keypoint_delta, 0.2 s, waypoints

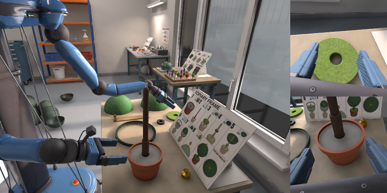R -98 437 506, 82 37 44, 48 0 -88, 94. L 198 504 1054, 80 59 -13, -12 -7 -99, 70. Base. Camera 595, 0 39 92, 100 -1 0

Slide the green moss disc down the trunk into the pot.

R500500500 L508502515503515524488505525 B500500500
